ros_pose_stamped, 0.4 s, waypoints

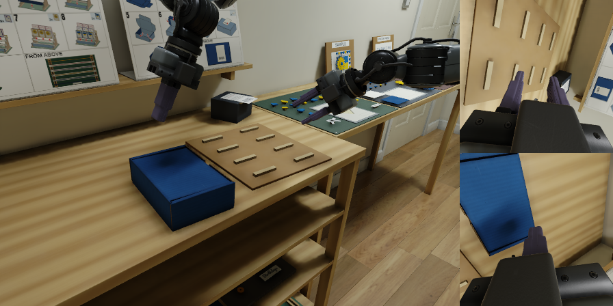R 617 -113 190, 43 -3 -90, 90 -6 43, 0. L 260 -31 151, 29 -72 -64, 4 -65 76, 40. Base. Camera 913 476 423, -57 -69 -44, -78 62 3
right_pose: {position: {x: 0.6172, y: -0.1134, z: 0.1905}, orientation: {x: 0.712, y: 0.667, z: 0.152, w: 0.162}}
right_gripper: {position: 0.0000}
left_pose: {position: {x: 0.2603, y: -0.0305, z: 0.1508}, orientation: {x: 0.901, y: 0.079, z: 0.124, w: 0.409}}
left_gripper: {position: 0.0400}
base: {forward: 0.0000, left: 0.0000, turn_left: 0.000}

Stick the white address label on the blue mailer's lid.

right_pose: {position: {x: 0.6170, y: -0.1135, z: 0.1894}, orientation: {x: 0.712, y: 0.666, z: 0.152, w: 0.163}}
right_gripper: {position: 0.0006}
left_pose: {position: {x: 0.1849, y: -0.1560, z: 0.1464}, orientation: {x: 0.874, y: 0.090, z: 0.049, w: 0.476}}
